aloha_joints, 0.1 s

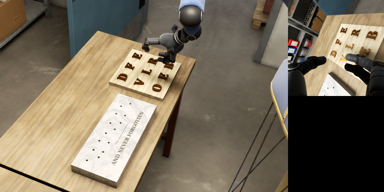R joints 119 44 -147 138 -74 -45 5, 616 -426 184, 51 -38 -77, -84 -6 -53, 51, tips 0 -39 165, 15 35 162, -15 35 162. Torso joints 808. Base. Camera 715 916 1182, -4 -73 -69, -100 -2 8
[2.075, 0.767, -2.565, 2.411, -1.300, -0.780, 0.086, 0.34, 0.000, -0.039, 0.165, 0.015, 0.035, 0.162, -0.015, 0.035, 0.162, 0.808, 0.000, 0.000, 0.000]

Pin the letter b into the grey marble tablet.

[2.092, 0.922, -2.560, 2.389, -1.236, -0.787, -0.072, 0.33, 0.000, -0.037, 0.161, 0.015, 0.036, 0.162, -0.015, 0.036, 0.162, 0.807, 0.000, 0.000, 0.000]
